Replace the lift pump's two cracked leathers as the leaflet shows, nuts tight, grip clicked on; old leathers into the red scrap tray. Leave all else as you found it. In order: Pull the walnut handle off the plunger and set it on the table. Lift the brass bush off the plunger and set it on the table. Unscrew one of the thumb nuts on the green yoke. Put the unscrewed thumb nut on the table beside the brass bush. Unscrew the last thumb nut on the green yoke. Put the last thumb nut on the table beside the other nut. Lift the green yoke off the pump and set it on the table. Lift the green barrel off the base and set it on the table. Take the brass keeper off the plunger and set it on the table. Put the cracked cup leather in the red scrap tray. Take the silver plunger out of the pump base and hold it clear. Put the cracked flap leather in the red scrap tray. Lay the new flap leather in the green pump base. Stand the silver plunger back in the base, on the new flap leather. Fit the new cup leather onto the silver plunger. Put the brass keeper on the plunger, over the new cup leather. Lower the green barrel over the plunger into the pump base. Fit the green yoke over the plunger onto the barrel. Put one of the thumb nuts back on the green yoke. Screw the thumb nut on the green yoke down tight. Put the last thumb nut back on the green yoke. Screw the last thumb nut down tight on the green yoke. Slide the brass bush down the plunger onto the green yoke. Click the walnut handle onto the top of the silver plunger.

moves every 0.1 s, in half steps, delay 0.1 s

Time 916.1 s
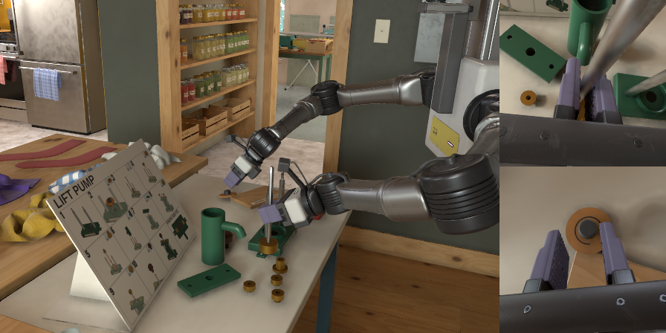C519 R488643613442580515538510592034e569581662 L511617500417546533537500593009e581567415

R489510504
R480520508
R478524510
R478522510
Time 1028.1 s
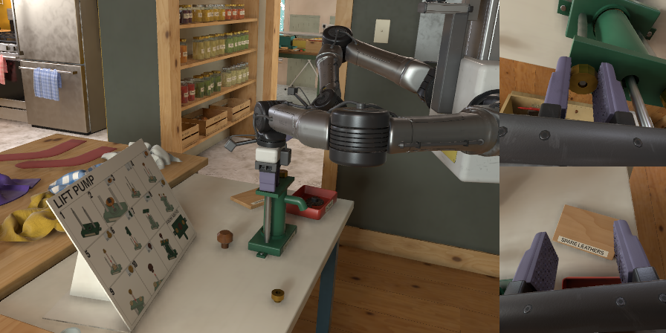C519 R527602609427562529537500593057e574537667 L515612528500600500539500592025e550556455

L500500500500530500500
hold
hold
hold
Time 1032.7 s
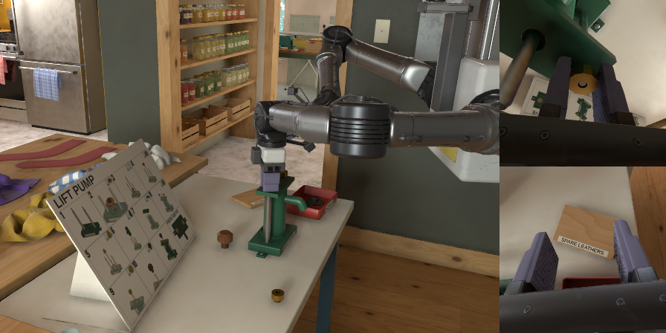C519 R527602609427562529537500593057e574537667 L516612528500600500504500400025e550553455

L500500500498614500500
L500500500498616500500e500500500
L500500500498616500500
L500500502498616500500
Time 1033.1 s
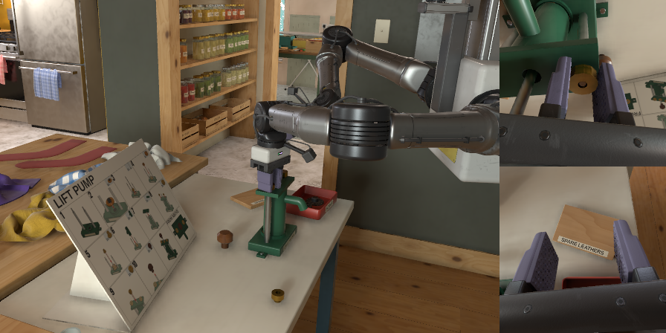C519 R527602609427562529537500593057e574537667 L516612528500600501429501430025e550554455

L500500502498616502500
L500500502498616502500e500502500
L500500502498614502500
L500500502500614502500e500500500
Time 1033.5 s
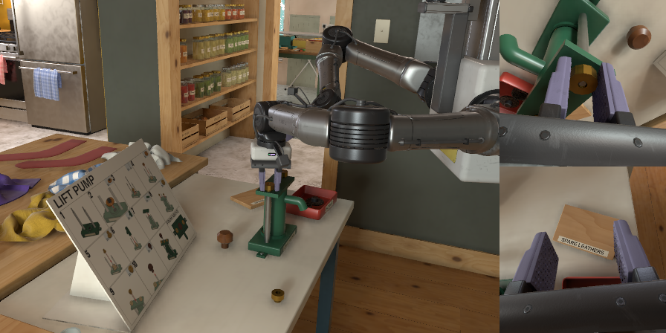C519 R527602609427562529537500593057e574537667 L515612528500600500400500505025e550555455

L500500502500610500500
L500500502500588500500
L502500502500562500500
L502500502500548500500e500494502
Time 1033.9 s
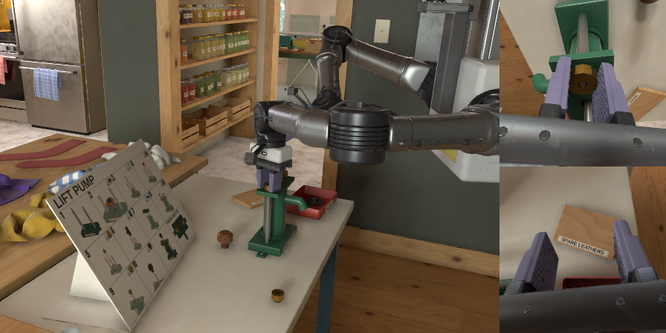C519 R527602609427562529537500593057e574537667 L515612528500600500427500568025e550556455

L502500502500546500500
L502500502500546500500
L502500500500546500500
L502500500500536500500
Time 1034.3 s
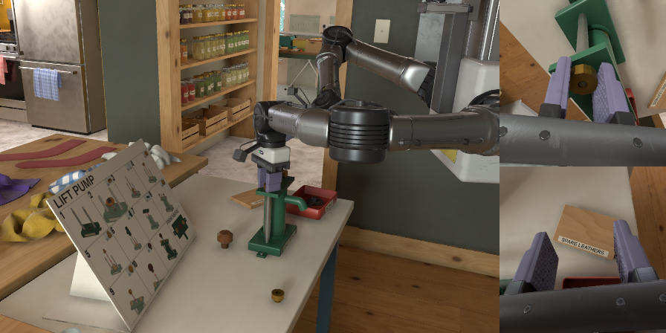C519 R527602609427562529537500593057e574537667 L515612528500600500452500588025e550556455

L502500500500526500500
L500500500500490500500
hold
hold
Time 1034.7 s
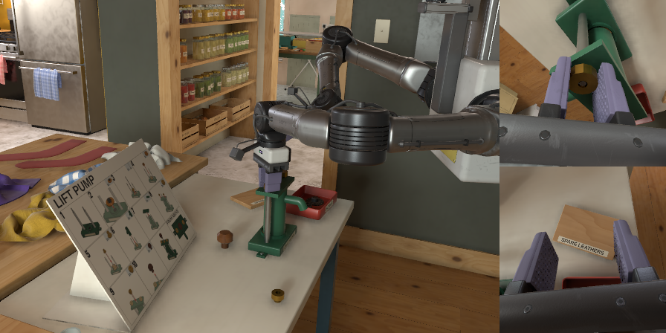C519 R527602609427562529537500593057e574537667 L516612528500600500458500591025e550556455

hold
hold
L500500500500496500514
hold
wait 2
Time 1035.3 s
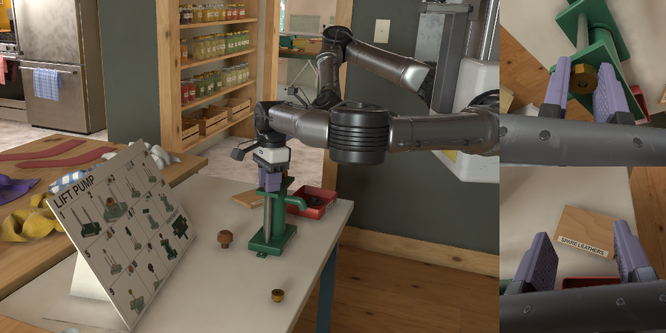C519 R527602609427562529537500593057e574537667 L516612528500600500456500590029e550556455

hold
hold
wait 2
L500478500
L500458498
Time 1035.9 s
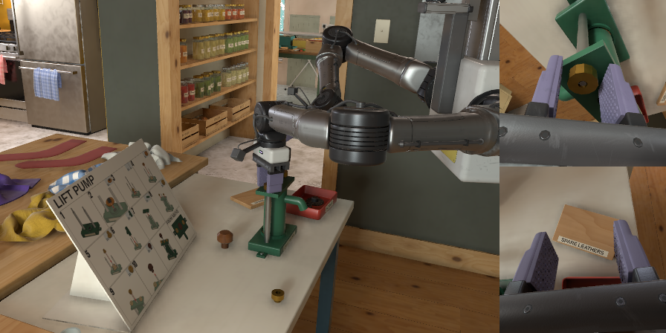C519 R527602609427562529537500593057e574537667 L516612528500600500455500590039e550556455

L500454490500502500500
L503470476500504500503
L506490446500514500500e523488453
L509510418500524500500
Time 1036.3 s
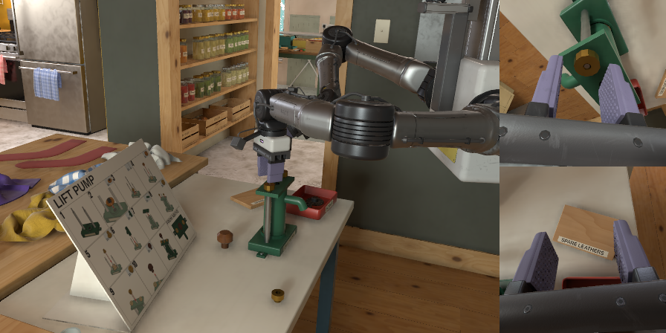C519 R527602609427562529537500593057e574537667 L516605526500600500457500590039e551553453

L510526402500532500500
L510538402500538500500
L510548404500540500500
L510556406498540500500
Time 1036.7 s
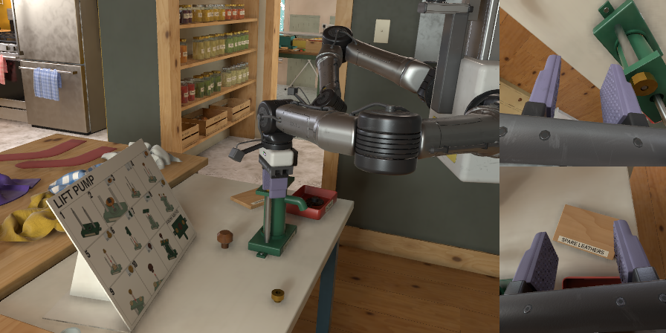C519 R527602609427562529537500593057e574537667 L518609508500600500477500597042e560555438

L507562410498538500500e545526445
L504566413500538500500e544520451
L503572419500538500500
L504578425500540500500
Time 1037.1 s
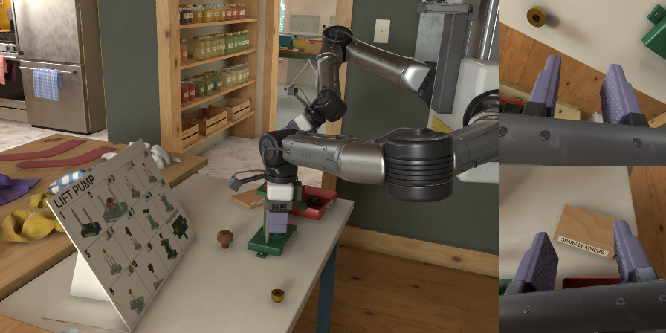C519 R527602609427562529537500593057e574537667 L519622489500600500505500600042e569560425

L504586438500538500500
L501588449500534500500
L500576467500524500500
L499556484500512500500
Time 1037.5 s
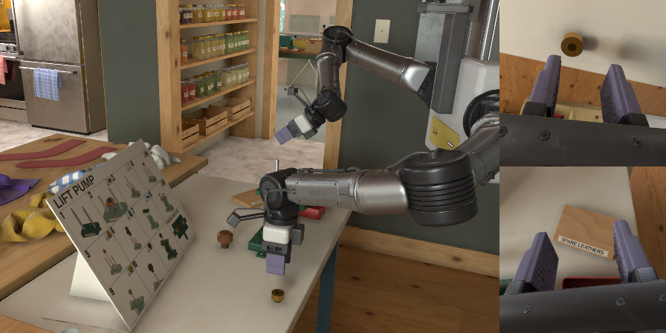C519 R527602609427562529537500593057e574537667 L520639475500600500532499595042e575567420

L499530494500504502500
hold
L500500500
hold
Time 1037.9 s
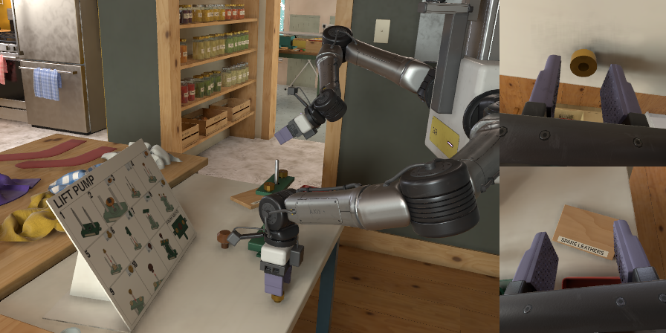C519 R527602609427562529537500593057e574537667 L519647473500600500537500593042e575571420

hold
hold
L500512502
L502526502
L502530500
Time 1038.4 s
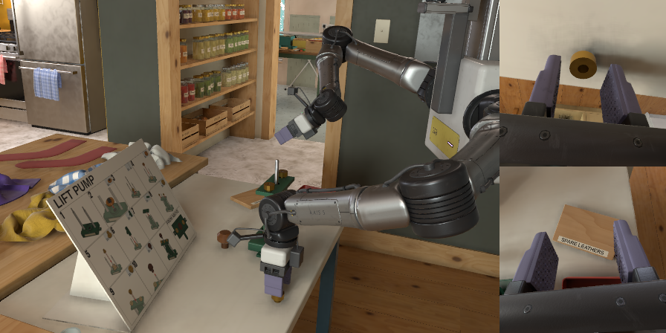C519 R527602609427562529537500593057e574537667 L519648473500600500537500593042e575571421

L502522500
hold
L500504500
hold
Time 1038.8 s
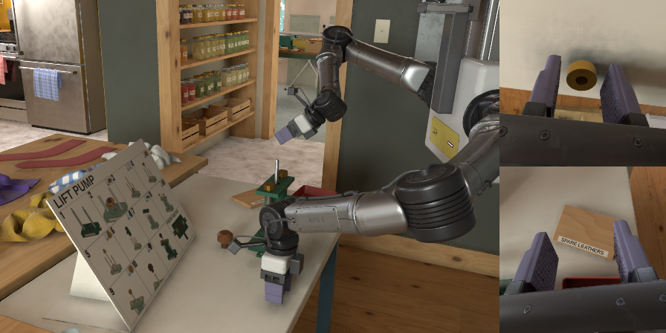C519 R527602609427562529537500593057e574537667 L520652473500600500537500593042e575573421

L500500500500500498460
L500500500500500498460
L498500500500500500460
L500500500
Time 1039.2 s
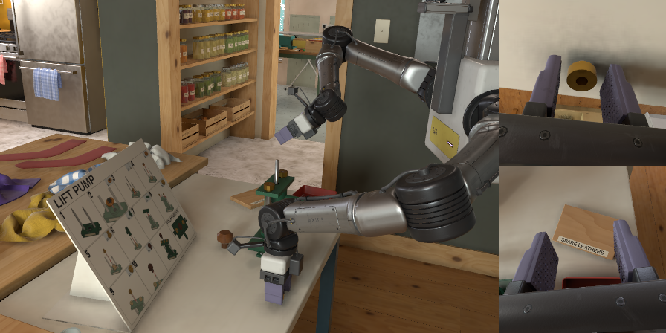C519 R527602609427562529537500593057e574537667 L520652473500600500537499593037e574573422

L500500500500500500468
hold
hold
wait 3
L500478500e501482496
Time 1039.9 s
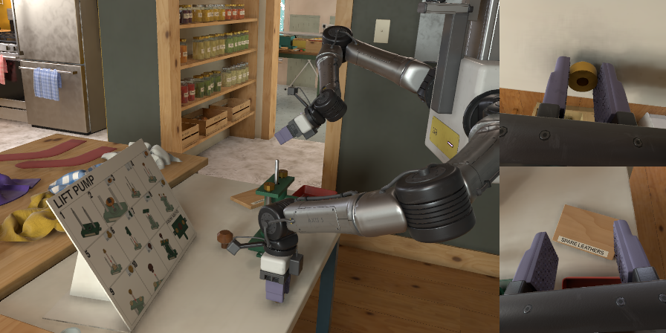C519 R527602609427562529537500593057e574537667 L520652473500600500537499593027e574573422

L501454504
L499428518
L500414535
L498408553
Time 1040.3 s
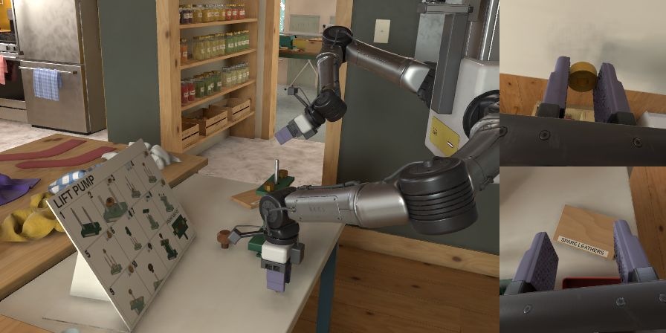C519 R527602609427562529537500593057e574537667 L520644474500600501537500593027e575569421

L500412565
L500416573e465464532
Re500498500 L499420579e462462540
L498424583e459464545
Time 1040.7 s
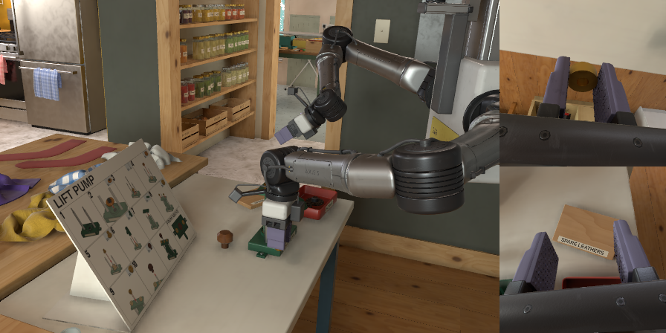C519 R527602609427562529537500593057e574537667 L520625487500600500537500593027e570562425

L500428586e458470551
L500430586e459468553
L500434587e458468561
L499434591e459462567
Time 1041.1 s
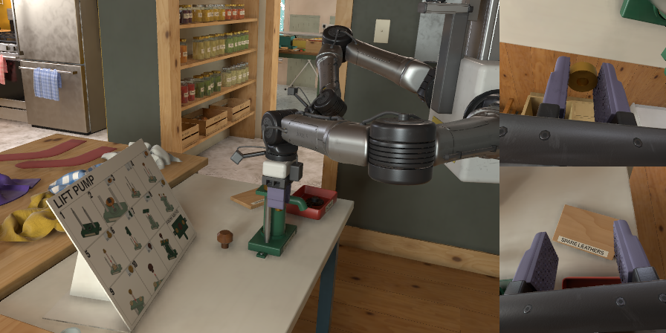C519 R527602609427562529537500593057e574537667 L520610505500600500537500593027e561555435

L501438594
L500440596
L501448594
L502458588
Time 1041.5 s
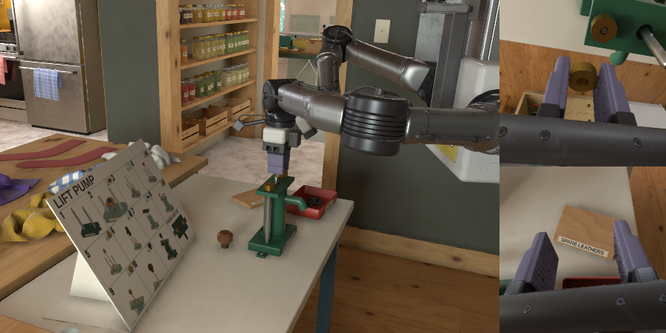C519 R527602609427562529537500593057e574537667 L520597524500600500537500593027e553548449

L502474576
L500492551e485492546
L499510524e494494523
L500512508e499498506
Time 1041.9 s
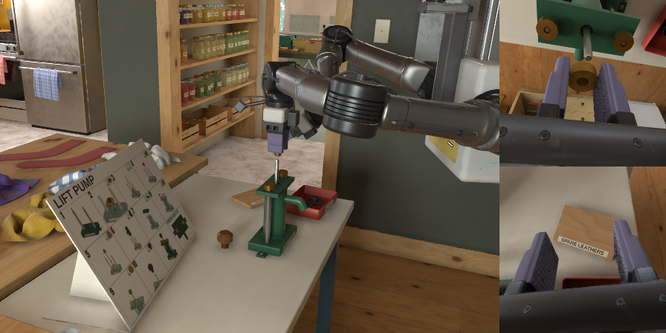C519 R527602609427562529537500593057e574536667 L520591540501600500537500593027e548545463

Le500500502
L500500500
hold
hold
L500504498
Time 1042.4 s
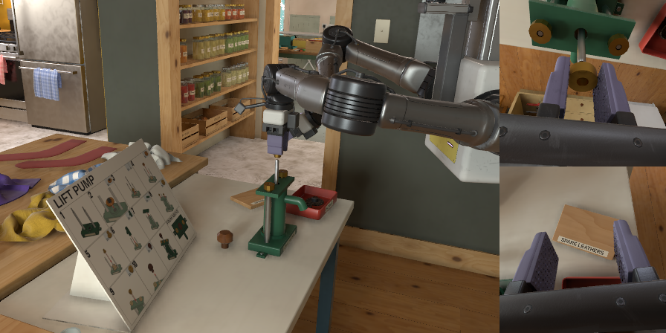C519 R527602609427562529537500593057e574537667 L520592541500600500537500593027e548545464

L498508498
L498514498
L500520500
L502532500
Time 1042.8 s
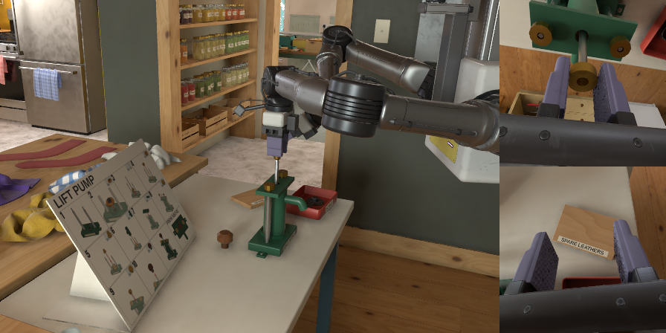C519 R527602609427562529537500593057e574537667 L520594541500600500537500593027e548546464

L500544500
L500558500
L500562500
L500552500
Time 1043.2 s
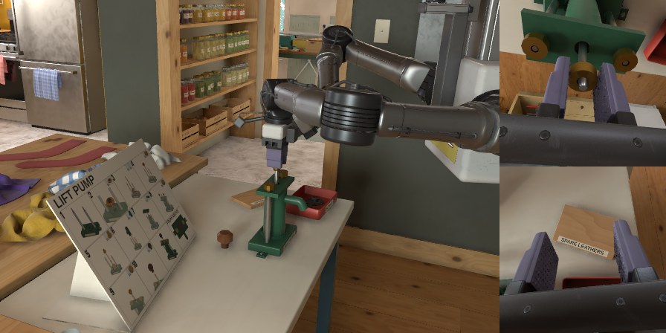C519 R527602609427562529537500593057e574537667 L520603541500600500537500593027e547551464

L500534500
L500520500
L500516500
L500510500
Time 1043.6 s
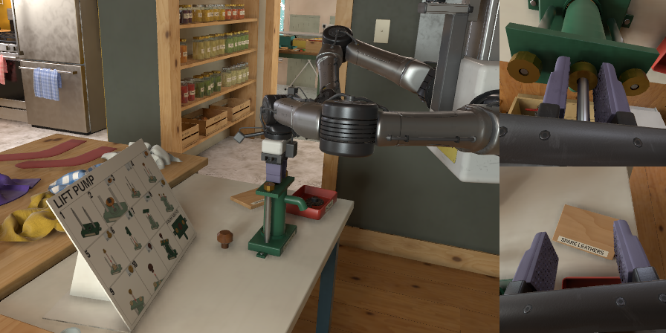C519 R527602609427562529537500593057e574537667 L520611540500600500537500593027e547555464

L500504500
hold
hold
L500500500500500500514
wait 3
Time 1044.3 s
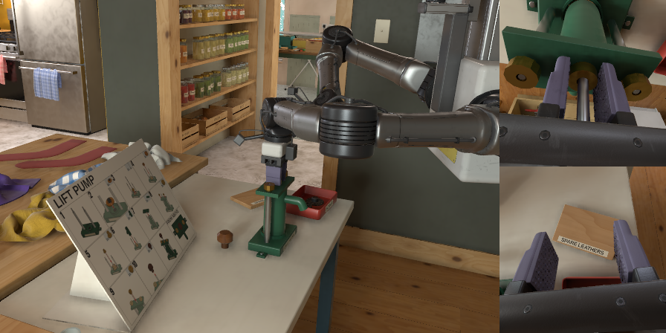C519 R527602609427562529537500593057e574537667 L520613541500600500537500593027e547556464

hold
hold
hold
hold
L500480500
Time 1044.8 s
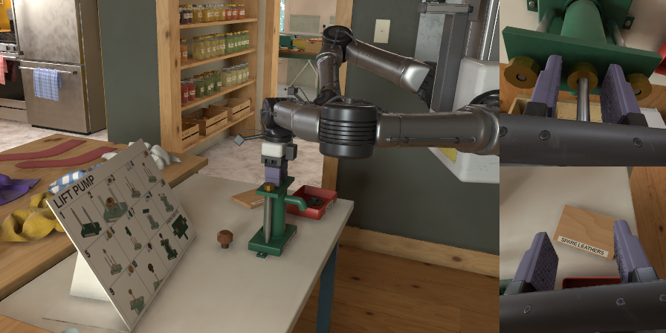C519 R527602609427562529537500593057e574537667 L520613541500600500537500593041e547556464

L498460502500500500517
L482458507e497474514
L465474514e493484527
L437500521e487500546
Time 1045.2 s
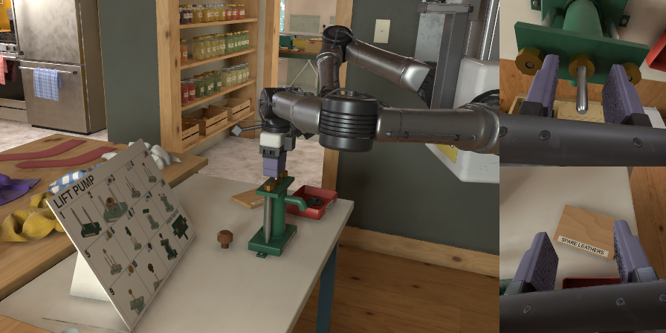C519 R527602609427562529537500593057e574537667 L518606541500600500537500593050e547553464

L412528522
L404552512
L409566495
L422580473
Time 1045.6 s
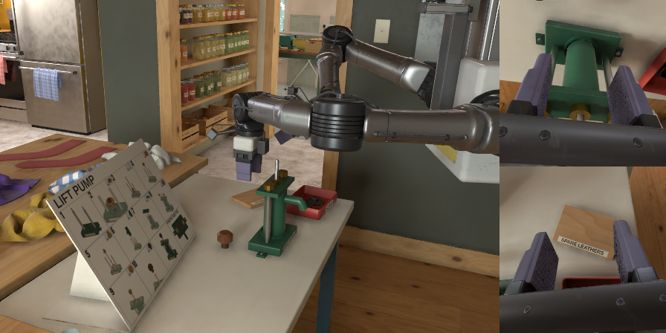C519 R527602609427562529537500593057e574537667 L501612545501600500537499593058e544556475

L437588456
L457594445e503548493
L476594445e505544485
L488582457
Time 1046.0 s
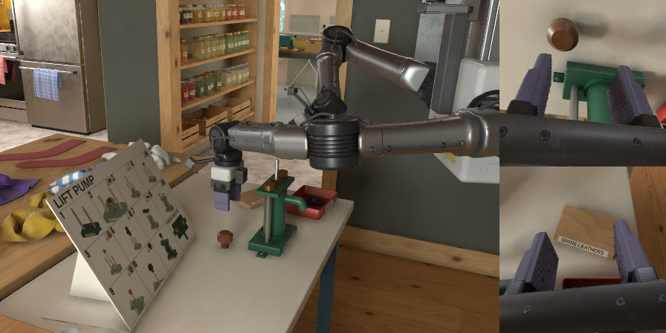C519 R527602609427562529537500593057e574537667 L489631536501600500537499593058e544567478

L497560473500500502500
L500534490
hold
hold
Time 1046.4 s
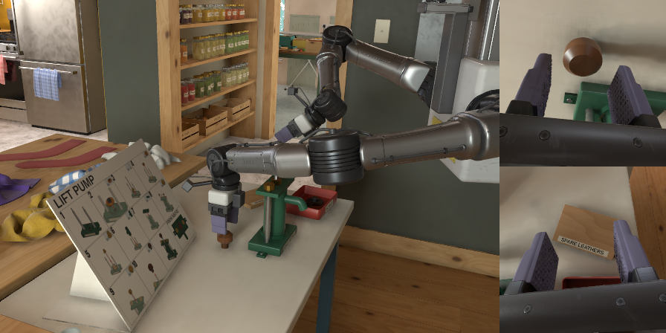C519 R527602609427562529537500593057e574537667 L488641531500600500537500593058e545574476

hold
hold
L500516498
L500534498
L502546500
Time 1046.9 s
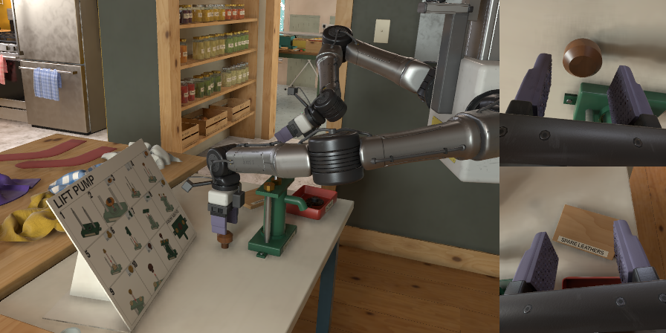C519 R527602609427562529537500593057e574537667 L488642531500600500537500593058e545575476

L502544502
L500534500
L500524498
L500512500
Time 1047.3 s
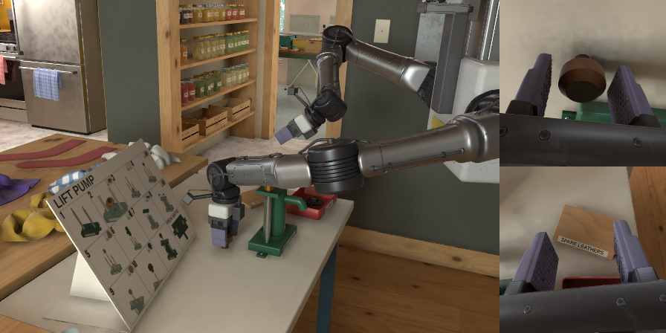C519 R527602609427562529537500593057e574537667 L488651531500600500537500593058e546580478

hold
hold
L500500500500500500460
L500500498500500500460
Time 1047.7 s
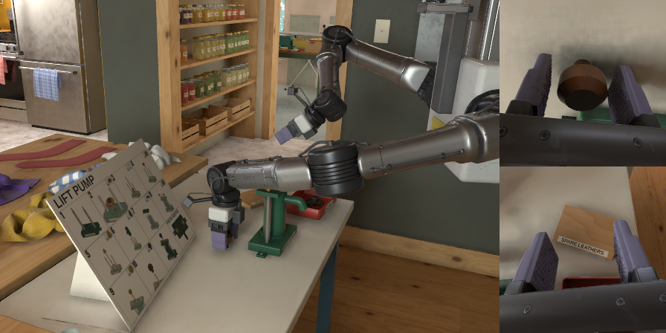C519 R527602609427562529537500593057e574537667 L488653531500600500537500593058e546581479

L500500498500500500460
L500500500500500500460
L500500502500500500460
L500500500500500500490
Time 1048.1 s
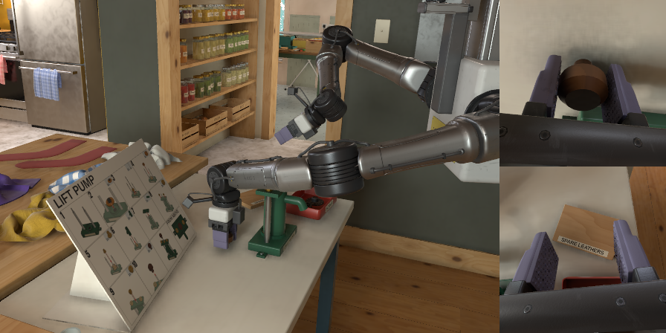C519 R527602609427562529537500593057e574537667 L488653531500600500537500593041e546581479

L500500500500500500490
L500500500500500500490
hold
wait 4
L500478500
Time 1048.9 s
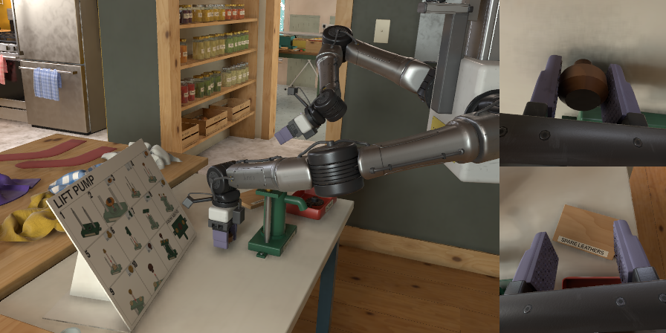C519 R527602609427562529537500593057e574537667 L488653531500600500537500593041e546581479

L500452500e494466489
L501420504e493446482
L507400507
L516388511
